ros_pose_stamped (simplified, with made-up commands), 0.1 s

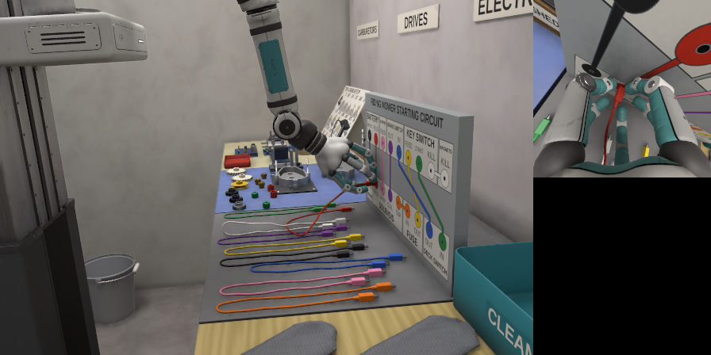R 686 192 100, 79 -3 -61, -23 -94 -25, 39, tips 0 -27 147, 19 -6 144, 15 21 147, -18 23 147, -28 -9 147. Base. Camera 375 -941 416, 5 97 -25, 100 -6 -6
pose: {position: {x: 0.6861, y: 0.1916, z: 0.0998}, orientation: {x: -0.884, y: 0.160, z: -0.435, w: 0.060}}
gripper: {position: 0.0393}
thumb: {thumb_x: 0.0000, thumb_y: -0.0272, thumb_z: 0.1468}
index: {index_x: 0.0192, index_y: -0.0060, index_z: 0.1441}
middle: {middle_x: 0.0155, middle_y: 0.0213, middle_z: 0.1465}
ring: {ring_x: -0.0179, ring_y: 0.0234, ring_z: 0.1471}
little: {little_x: -0.0279, little_y: -0.0093, little_z: 0.1470}
base: {forward: 0.0000, left: 0.0000, turn_left: 0.000}

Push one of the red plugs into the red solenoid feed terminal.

pose: {position: {x: 0.6796, y: 0.1925, z: 0.1103}, orientation: {x: -0.884, y: 0.161, z: -0.436, w: 0.060}}
gripper: {position: 0.0381}
thumb: {thumb_x: 0.0000, thumb_y: -0.0274, thumb_z: 0.1469}
index: {index_x: 0.0378, index_y: -0.0121, index_z: 0.1496}
middle: {middle_x: 0.0155, middle_y: 0.0220, middle_z: 0.1466}
ring: {ring_x: -0.0158, ring_y: 0.0216, ring_z: 0.1471}
little: {little_x: -0.0268, little_y: -0.0083, little_z: 0.1468}
base: {forward: 0.0001, left: 0.0000, turn_left: 0.000}
